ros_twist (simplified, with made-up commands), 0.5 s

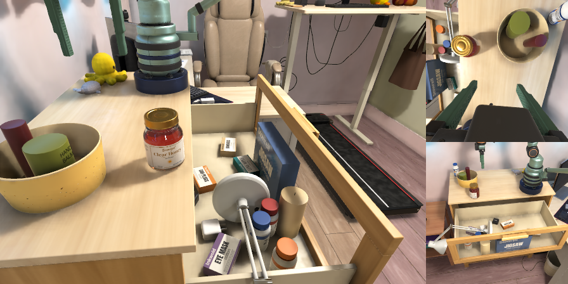R 363 -66 472, 0 0 -100, 0 -100 0, 80. Camera 819 94 561, -84 8 -53, 9 100 1

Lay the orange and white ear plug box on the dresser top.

twist: {linear: {x: -0.013, y: 0.066, z: -0.045}, angular: {x: 0.01, y: 0.04, z: 0.04}}
gripper: {position: 0.080}
